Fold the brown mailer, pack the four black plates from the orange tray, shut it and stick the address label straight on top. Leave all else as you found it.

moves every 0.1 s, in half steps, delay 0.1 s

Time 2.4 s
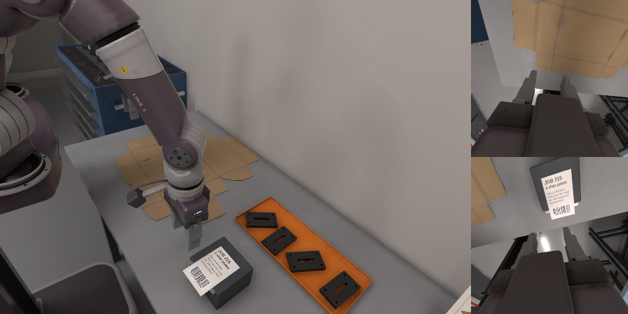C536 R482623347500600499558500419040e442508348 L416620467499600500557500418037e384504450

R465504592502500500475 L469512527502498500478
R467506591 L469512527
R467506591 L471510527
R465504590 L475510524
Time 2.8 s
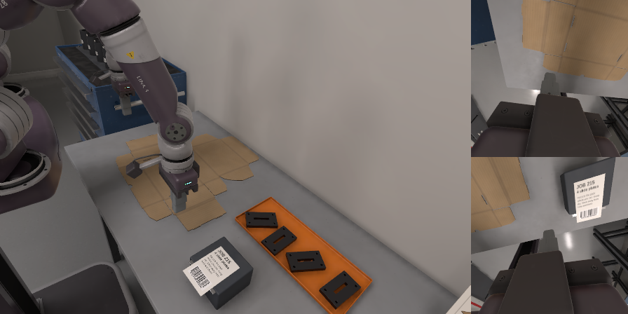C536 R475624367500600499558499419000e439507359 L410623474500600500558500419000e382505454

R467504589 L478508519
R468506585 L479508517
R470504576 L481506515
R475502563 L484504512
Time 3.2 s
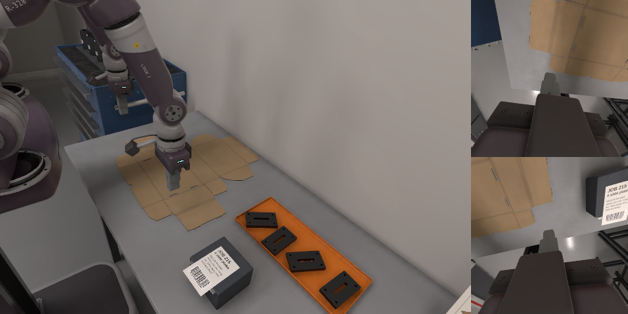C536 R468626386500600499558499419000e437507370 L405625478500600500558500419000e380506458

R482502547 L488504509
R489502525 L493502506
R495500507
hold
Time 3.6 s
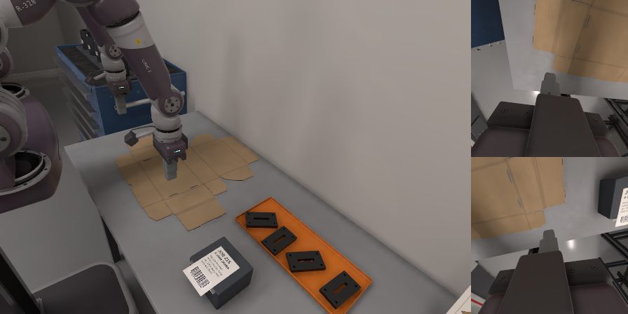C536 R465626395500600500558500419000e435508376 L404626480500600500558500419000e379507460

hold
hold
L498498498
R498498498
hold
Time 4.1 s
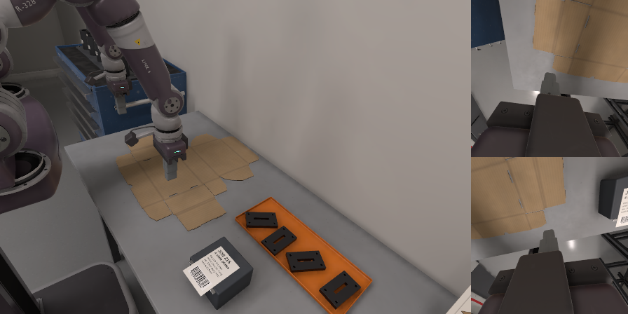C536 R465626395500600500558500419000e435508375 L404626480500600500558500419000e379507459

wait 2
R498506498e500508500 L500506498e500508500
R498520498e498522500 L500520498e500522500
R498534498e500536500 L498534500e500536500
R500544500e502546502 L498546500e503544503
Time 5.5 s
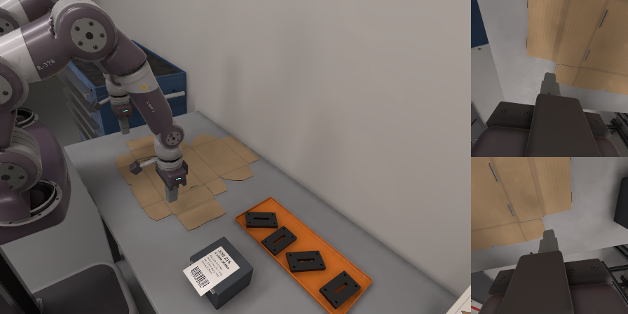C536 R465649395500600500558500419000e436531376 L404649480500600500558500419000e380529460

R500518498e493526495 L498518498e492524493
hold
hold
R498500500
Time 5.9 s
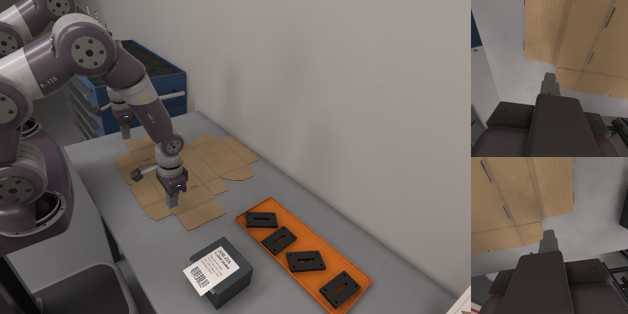C536 R465654395500600500558500419000e434536375 L404654480500600500558500419000e379535459

hold
hold
R488520490 L485520489500498498500
R476542483 L473542479
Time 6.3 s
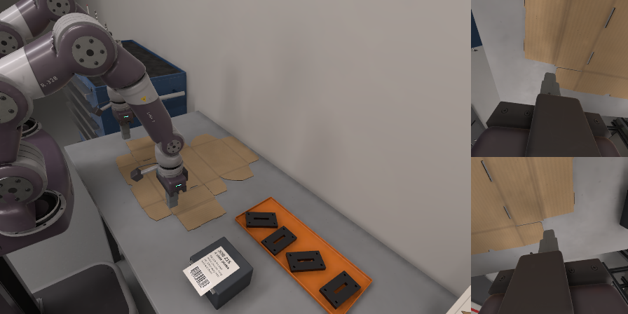C536 R465654395500600500558500419000e435536375 L404654480500600500558500419000e379535459

R479546486500498500500 L475550481
R488542490 L483546487
R492536493 L490538492
R497526497 L495528497
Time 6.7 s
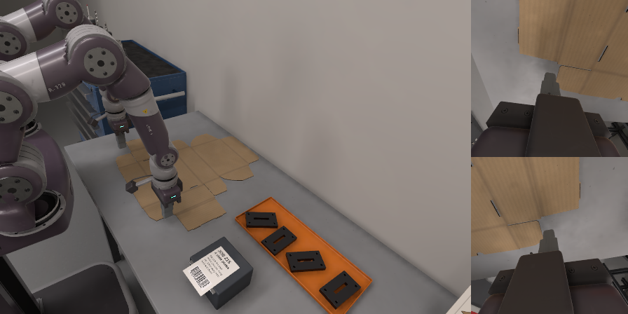C536 R461664392500600500559500419000e438542377 L399664476500600500559499419000e382541463

R498518498 L498520498
R498512500 L498514498
R498506500
hold
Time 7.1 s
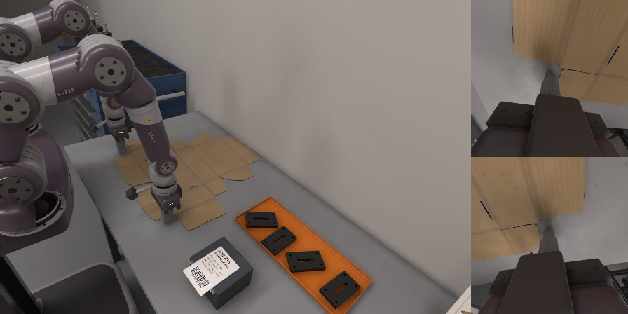C536 R461668392500600500559500419000e441545379 L398669476500600500559499419000e385545465

hold
L500500498
hold
R500500498
R500502498
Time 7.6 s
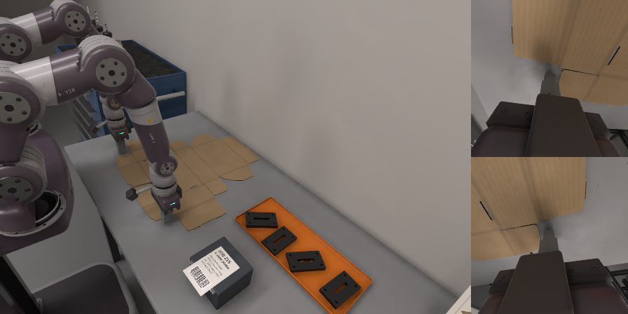C536 R461669392500600500559500419000e441545379 L399670476500600500559500419000e385545465

R498502498 L500502500
R498502498
R498504500
R500504500
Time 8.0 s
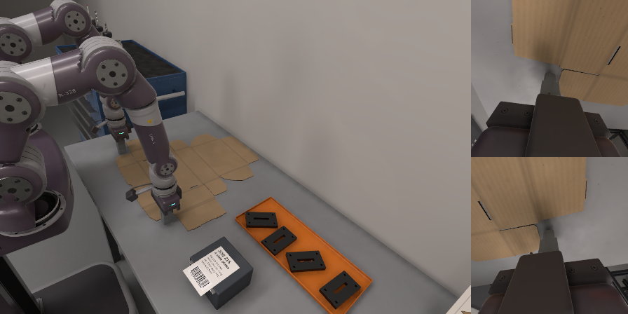C536 R460669392500600500559500419000e441546379 L399670476500600500559500419000e385545465

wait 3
R498502498
hold
R498504498
hold
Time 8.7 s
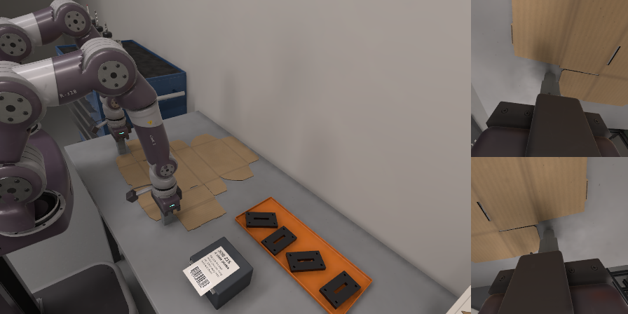C536 R461670392500600500559500419000e441546379 L399670476500600500559500419000e385545465

hold
R497502503 L503502495
R490502510498502500500 L508502488502498500500
R490500512 L507502486
R497500503 L503502495
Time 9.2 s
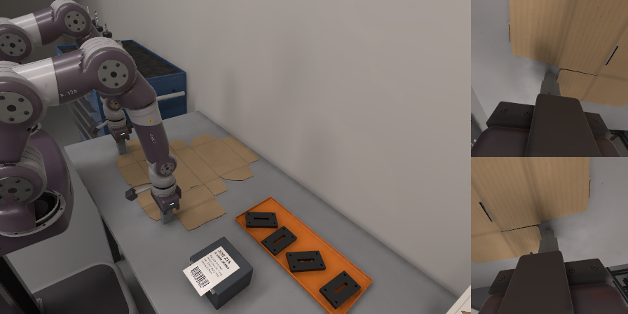C536 R460670393500600499558499419000e441546380 L399670475500600501559501420000e386545464

L498502500
R500500498 L500502498
R498500500
R497500503 L501502496
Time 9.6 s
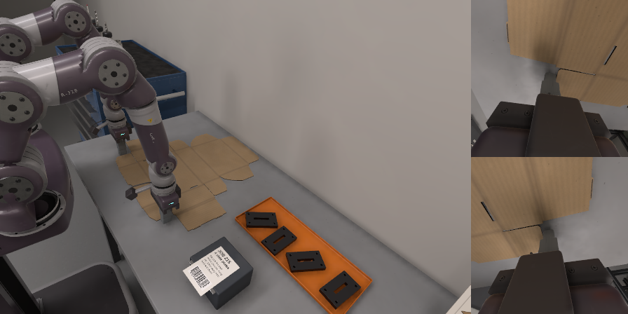C536 R460670393500600499558500419000e441546381 L400670475500600500560500420000e386545464

hold
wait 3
L501502496
R498500500
hold
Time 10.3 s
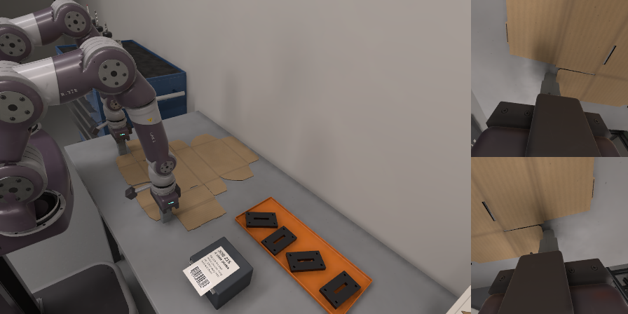C536 R459670394500600499558499419000e441546381 L400670474500600501559500419000e386545463

R498500500 L501502496
hold
R498500500
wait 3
L501502496
R498500500
L501502496
R498500500 L501502496
hold
hold
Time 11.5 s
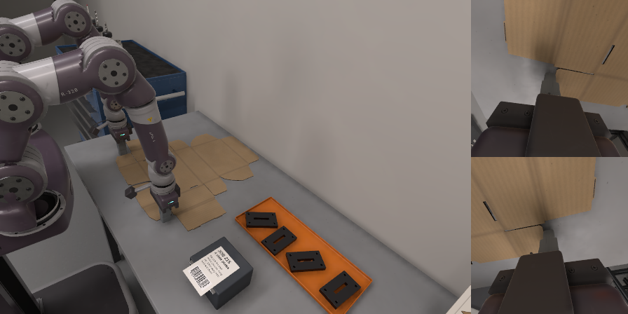C536 R459670394500600499558499419000e440546381 L400670474500600501559500420000e386545463

R495492503502500500500 L503492493500502500500
R493484506502498502500 L504484491
R491476506 L506476490498500498500
R490474508 L506474489
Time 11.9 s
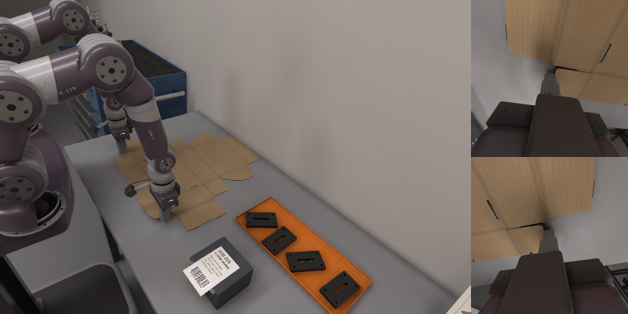C536 R459668395500600499559500419000e439545381 L400667474499600501559501419000e386543462

R490474510 L506474489
R490474510 L507474486
R488474513 L509474484
R490478512 L507478486
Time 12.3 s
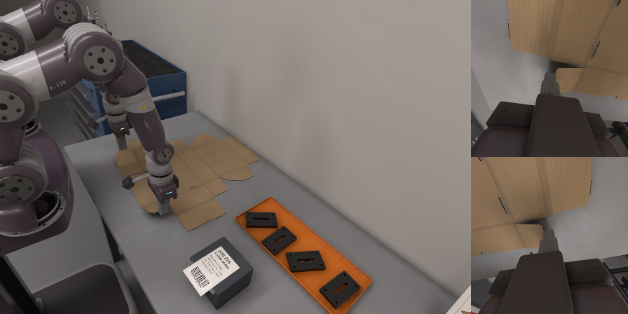C536 R458662396500600499559499419000e436541380 L401661472500600501559501419000e384539459

R500496498 L498496500
R510514481 L487514515
R516526478502500500500 L484526522
R512532481 L484532520
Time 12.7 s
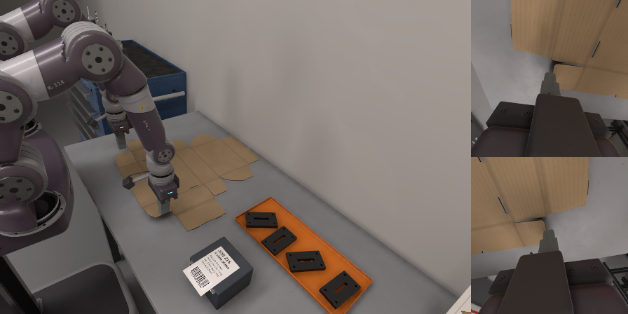C536 R459662394499600500559500419000e436540379 L400662474500600500559500419000e382538459

R506532489 L490532508
R498526498 L500526498
R493514508 L504514491
R490502510 L505502487
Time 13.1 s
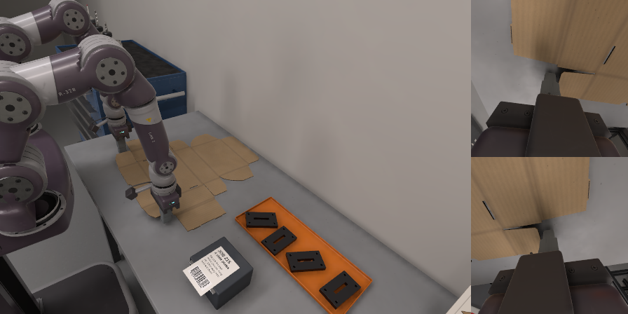C536 R460669393500600500559500419000e440545379 L399669475500600499559499419000e385544464

R492494508 L506494489
R493490506 L505490493
R495482505 L505482493
R493476508 L504476491
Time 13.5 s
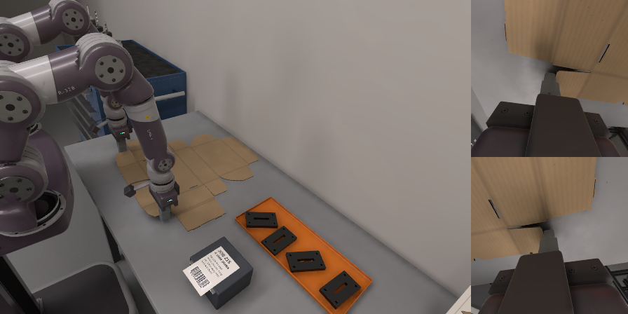C536 R458668395500600500559500419000e439545381 L401667473500600500559500419000e386543462

R490472510 L507472486
R487470513 L511470483
R484472518 L514472479
R481476525 L517476474
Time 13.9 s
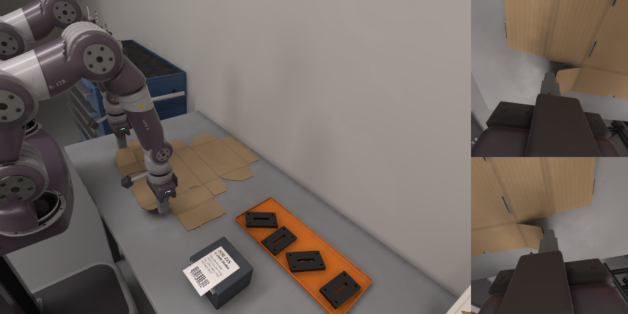C536 R457661397500600500559500419000e435540380 L402661471500600500559500419000e384538458

R476482530 L521482467
R473488535 L526488461
R470494541 L530494459
R468498542 L531498456
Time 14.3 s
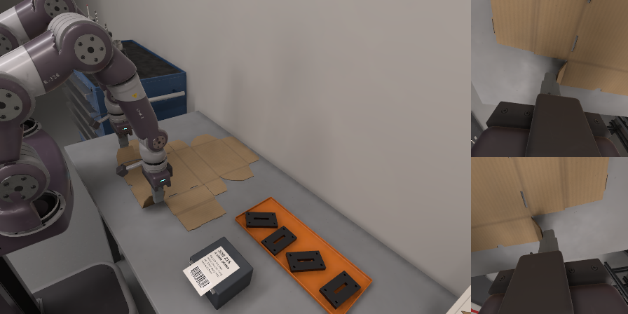C536 R452657404500600500559500419000e430537382 L407657464500600500559500419000e384535452

R469502538 L528502459
R474506532 L523506464
R476512530 L522512469
R477520528 L520520471
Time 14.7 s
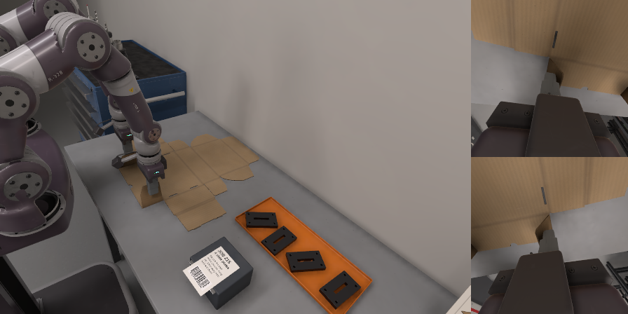C536 R446659412500600500559500419000e427538387 L413658456500600500559500419000e388536447

R480524523 L517524474
R485526518 L512526479
R488526513 L507526486
R492522508 L504522491
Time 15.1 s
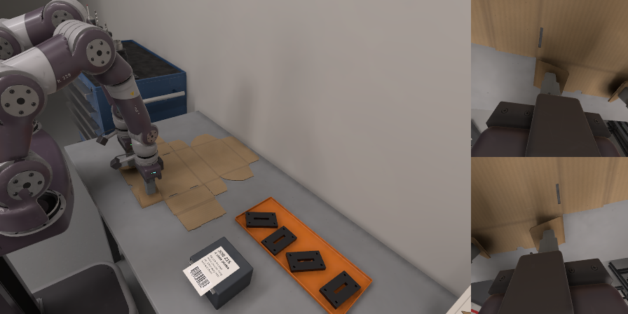C536 R442664417500600500559500419000e426542393 L417664451500600500559500419000e394541444

R497512503 L501512494
R500500498 L500500498
R504478491 L493478508
R509462484 L489462515
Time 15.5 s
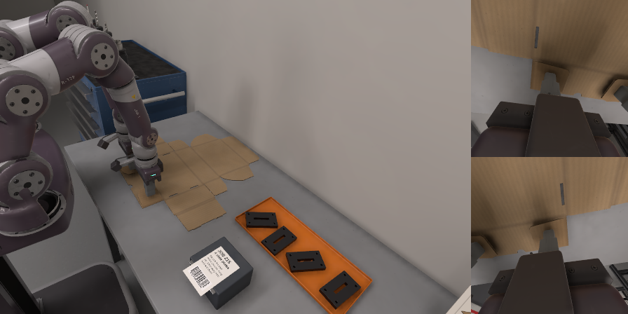C536 R442666418500600500559500419000e427545395 L417666450500600500559500419000e396543444

R505474487 L490472508
hold
R500498500 L498500500
hold
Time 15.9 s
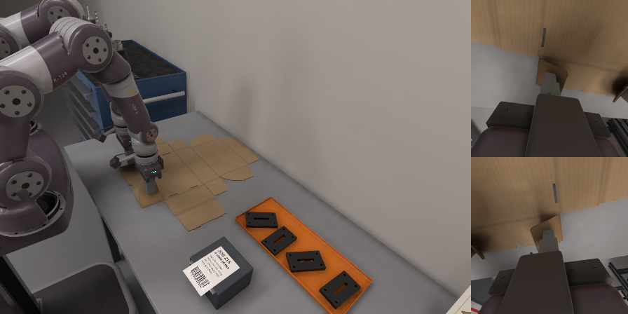C536 R443662416500600500559501419000e426541391 L416661452500600500559500419000e392539444

hold
hold
L498498498
hold
L498498498
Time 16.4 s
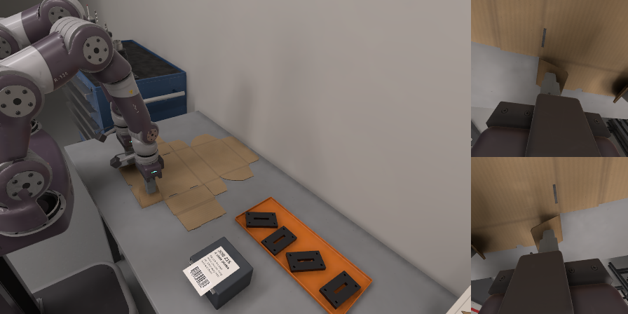C536 R443661416500600500559500419000e426541391 L416661452500600500559500419000e392539444

hold
hold
R516484480 L486484520
R535470464 L477468542
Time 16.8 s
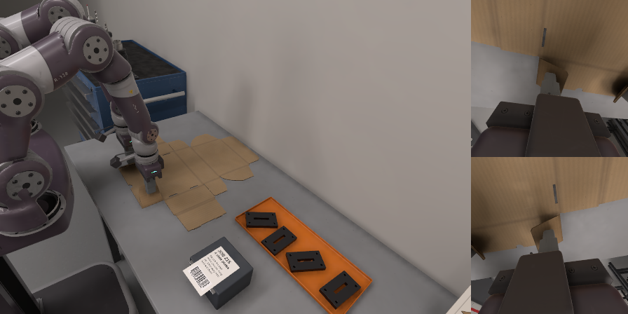C536 R443661416500600500559500419000e426541391 L416661452500600500559500419000e392539444

R555468469 L487466562
R572474484 L507472576
R587484503 L531484583
R593496520 L547496584
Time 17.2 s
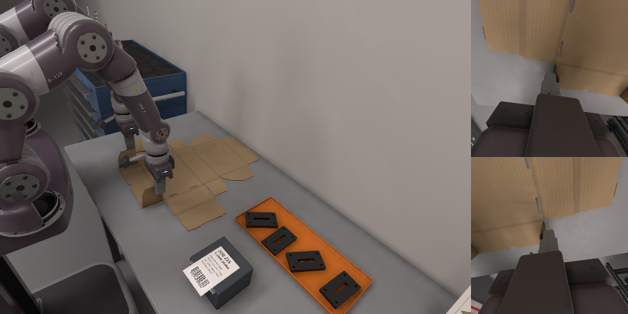C536 R455655410500600501559501419000e430538385 L414655465501600499559499419000e386535451

R594502528 L555502582
R594506528 L555504582
R592510527 L553508580
R592512525 L553512580
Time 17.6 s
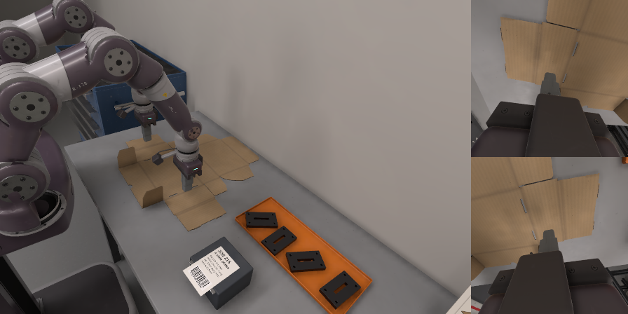C536 R476656416499600500559501419000e441544387 L425655483500600499559499419000e391542460

R592516525 L553516580
R588520526 L549520575
R570526519 L540526561
R550530513 L528530545
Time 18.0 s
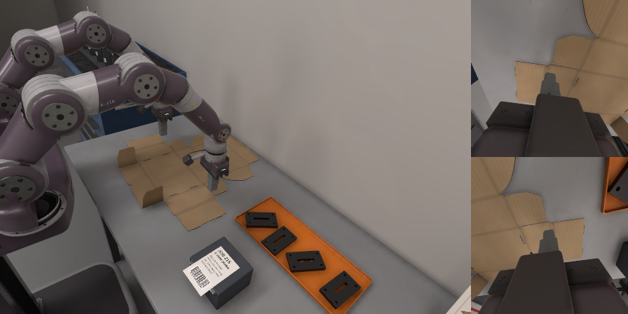C536 R496659422499600500559501419000e453557390 L437659500499600499559499419000e397554470

R528532508 L516530525
R511530504 L507530511
R502522502 L501524504
R500516500 L498516500
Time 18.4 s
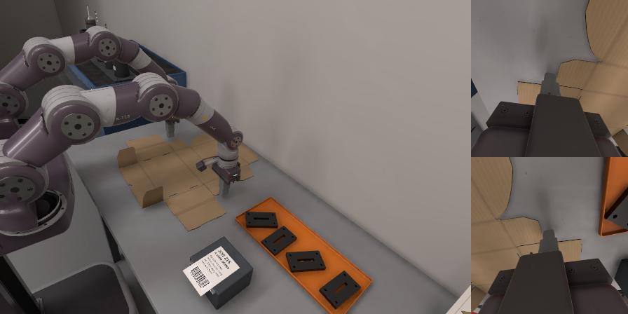C536 R503667424499600500559500419000e458566392 L442666507500600499559500419000e400564474

R500512498 L500512498
R498510498 L500510498
hold
hold
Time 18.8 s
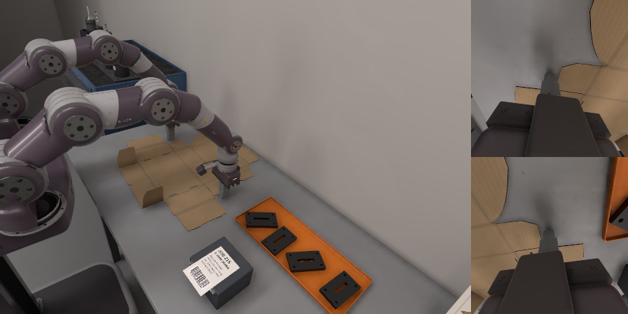C536 R503670424500600500559500419000e458569393 L442670507500600500559500419000e401566475

hold
R498500498 L498500500
R498502498 L498502500
L500502498
R498504498 L500504498
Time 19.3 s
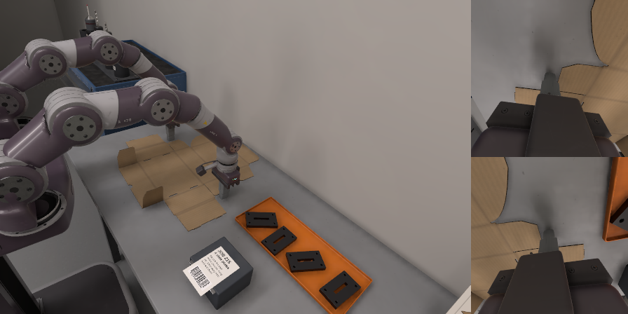C536 R503670424500600500559500419000e458569393 L442670507500600500559500419000e401566475

hold
hold
R497504503 L503504495
R492502510500502502500 L508502488
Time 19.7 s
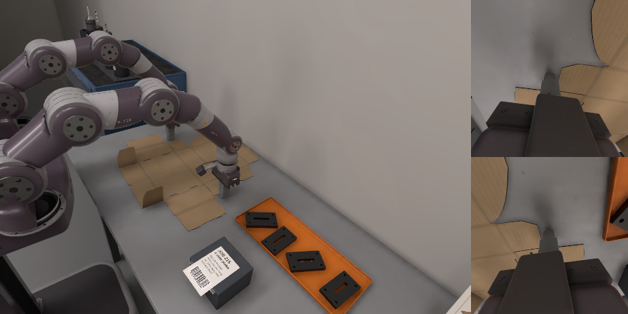C536 R503670424500600500559500419000e458569393 L442670507500600500559500419000e401567475

R490502512 L510502488
R497502503500500500500 L503502495
hold
R498502500
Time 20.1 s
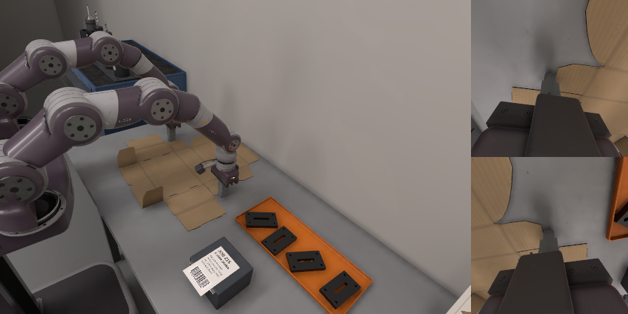C536 R502670425500600500558500419000e458569394 L443670506500600500559500419000e402567474

L499502496
R497502503 L501502496
L501502494
R497502503 L501502496
hold
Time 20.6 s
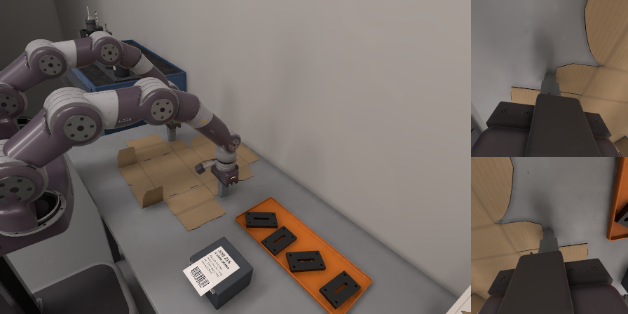C536 R502670426500600500558500419000e458569394 L443670505500600500559500419000e402567474

hold
R495492503 L503492493
R491482506 L504484491
R491474506502498502500 L504474491
R489472507 L506470489
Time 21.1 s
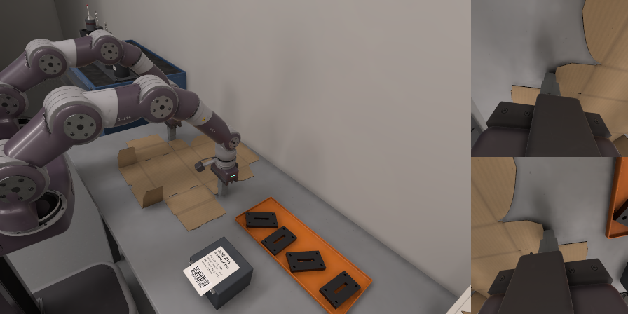C536 R502668426500600499559499419000e457568394 L443668505499600500559501419000e401565473

R490472508 L505472487
R488474513 L507474486
R488474513 L509474486
R490480512 L507478486
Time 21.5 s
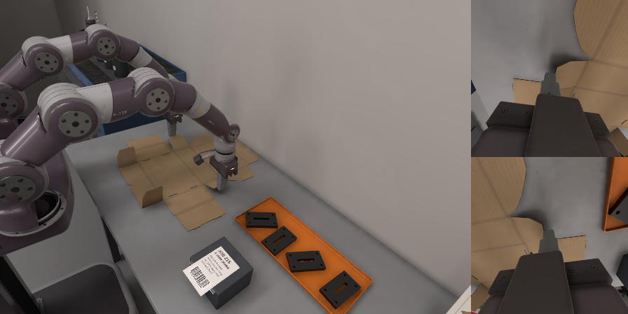C536 R501662427500600500559500419000e456564394 L444662503500600501559501419000e401561471

R500496498 L498494500
R511512483 L487512517
R515526476 L482526522
R512534479 L484534518
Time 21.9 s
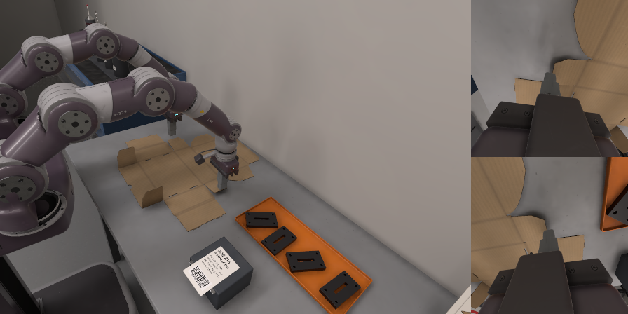C536 R502662426499600500559501419000e456563393 L444662505500600500559500419000e400561472

R506532489 L490532508
R500526498 L498526498
R493512506 L504512491
R490502510 L508502488
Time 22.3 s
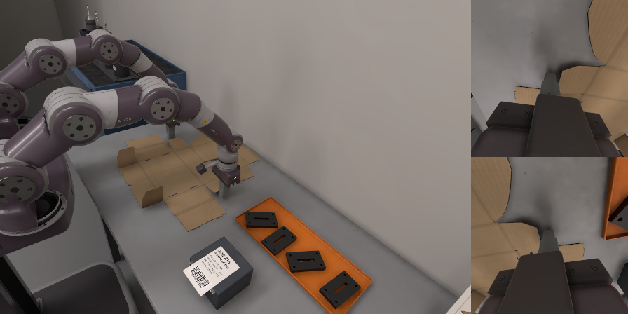C536 R503669424499600500559501419000e458568392 L442669506500600500559500419000e401565474

R492494508 L506494489
R493490506 L504490491
R493482506 L503482493
R492474508 L504474491
